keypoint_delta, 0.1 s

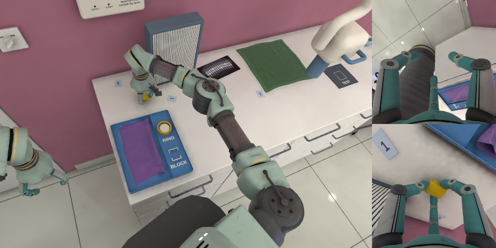R -97 825 620, 3 100 8, -94 6 -32, 29, tips 0 -21 146, 21 12 146, -20 11 146. L -350 745 222, -3 100 -3, -42 1 91, 68, tips 0 42 146, 36 -21 147, -37 -21 147. Base. Camera 854, 9 85 51, 100 -10 0

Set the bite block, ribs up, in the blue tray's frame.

R513464466487498513521500509t500508497i486493494m513493494 L500500500499499503503499495t500500500i500500500m500500500 B500500500
